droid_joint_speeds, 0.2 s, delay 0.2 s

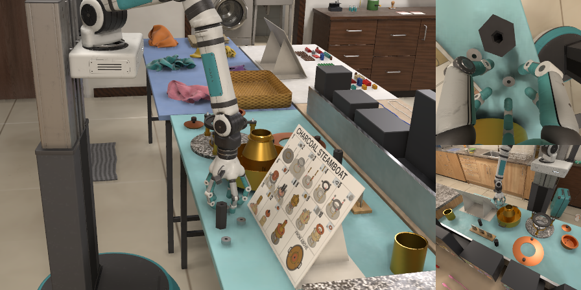R joints 39 64 100 1 17 -147, 438 -305 41, 0 1 -100, -30 95 1, 75, tips 0 -53 147, 40 -13 147, 25 34 147, -24 33 147, -40 -13 147. Torso joints 860. Base. Camera 325 -1762 847, 5 92 -39, 100 -5 2

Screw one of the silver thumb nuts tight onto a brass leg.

[0.00, 0.01, -0.01, 0.00, 0.00, 0.00, 0.68, 0.000, 0.036, 0.000, 0.000, 0.000, 0.000, 0.000, 0.000, 0.000, 0.000, 0.000, 0.000, 0.000, 0.000, 0.000, 0.000, 0.000, 0.000, 0.00]
